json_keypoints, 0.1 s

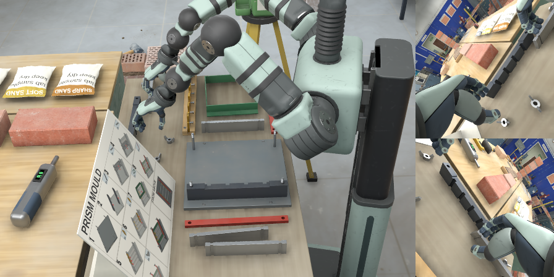R 577 -187 85, -9 -5 -99, 94 32 -10, 28, tips 13 19 104, 18 60 105, 3 60 105, -11 60 102. L 535 10 104, 0 -1 -100, -100 -5 0, 40, tips 13 -13 104, 17 -66 105, 3 -66 105, -10 -66 102. Base. Camera 45 1199 1065, 20 -75 -63, -97 -22 -5
{"right": {"points": [587.7, -181.6, 204.6, 554.0, -194.7, 87.7, 599.7, -179.3, 82.8], "thumb": [12.7, 18.8, 104.4], "index": [17.6, 59.7, 105.1], "middle": [3.4, 60.0, 105.3], "ring": [-10.5, 60.2, 102.3]}, "left": {"points": [535.3, 11.9, 223.9, 505.4, 8.7, 103.9, 565.3, 11.8, 103.9], "thumb": [12.6, -13.0, 104.3], "index": [17.5, -65.7, 105.1], "middle": [3.2, -65.5, 105.2], "ring": [-10.3, -66.2, 101.8]}, "base": [0.0, 0.0, 0.000]}

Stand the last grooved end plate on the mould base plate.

{"right": {"points": [628.2, -178.6, 203.6, 594.6, -191.9, 86.6, 640.0, -176.1, 81.8], "thumb": [12.6, 18.9, 104.4], "index": [17.7, 59.8, 105.1], "middle": [2.7, 59.8, 105.4], "ring": [-10.5, 59.7, 102.5]}, "left": {"points": [579.0, 16.2, 222.0, 549.0, 12.9, 102.1, 609.0, 16.5, 102.0], "thumb": [12.7, -12.8, 104.3], "index": [17.4, -65.8, 105.1], "middle": [3.3, -65.6, 105.2], "ring": [-10.0, -66.2, 101.8]}, "base": [0.1, 0.1, 0.000]}
